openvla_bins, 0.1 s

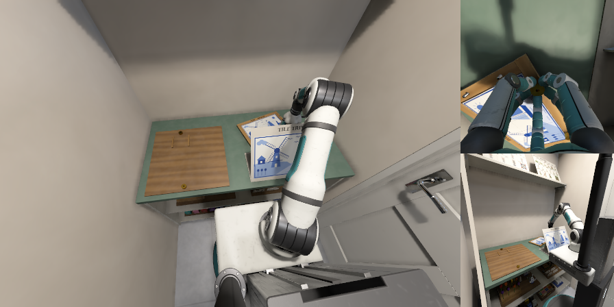R 366 -150 990, 0 56 83, -84 45 -30, 21, tips 0 -16 146, 17 -6 147, 11 15 146, -11 17 146, -18 -5 147. Base. Head -8 56. Camera 778, 0 -56 -83

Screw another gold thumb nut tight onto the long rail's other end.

128 128 128 128 150 160 9 128 128 128 127 128 127 128 127 128 128 127 127 129 128 127 128 128 128 128 128
